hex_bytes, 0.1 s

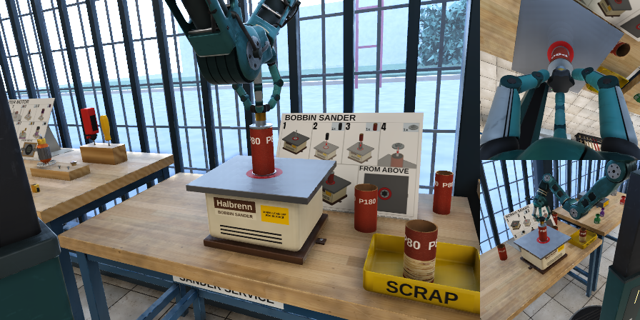R 37 105 851, 0 100 0, 84 0 -53, 44, tips 0 -29 153, 27 16 153, -26 15 153. Base. Camera 1168, -2 27 96, 100 8 0

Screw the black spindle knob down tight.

800800800800800800D2580088C7B07637B177D88F7A577D800800800
